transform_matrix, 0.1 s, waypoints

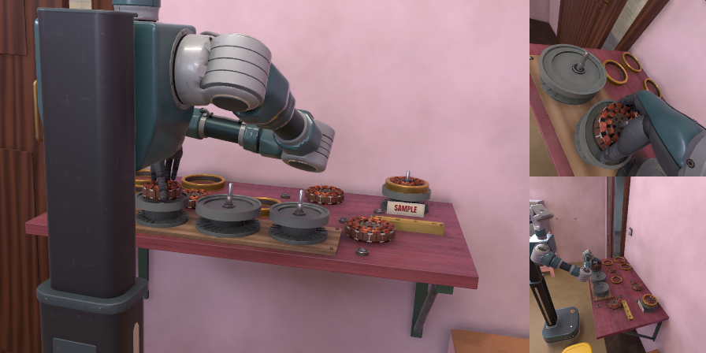R 469 154 90, 1 1 -100, 83 55 1, 95, tips 14 -7 124, 21 105 124, 4 101 126, -12 97 122, -28 99 105. Base. Camera -814 -447 478, 94 24 -24, 26 -96 4
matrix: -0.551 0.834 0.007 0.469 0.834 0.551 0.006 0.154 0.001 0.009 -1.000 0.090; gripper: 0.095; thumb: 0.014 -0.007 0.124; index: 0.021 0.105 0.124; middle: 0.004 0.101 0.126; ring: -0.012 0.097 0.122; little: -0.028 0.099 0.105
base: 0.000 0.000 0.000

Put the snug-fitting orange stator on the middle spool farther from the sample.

matrix: -0.550 0.835 0.004 0.470 0.835 0.550 0.002 0.153 0.000 0.004 -1.000 0.080; gripper: 0.080; thumb: 0.014 0.027 0.126; index: 0.019 0.091 0.127; middle: 0.004 0.092 0.126; ring: -0.011 0.093 0.123
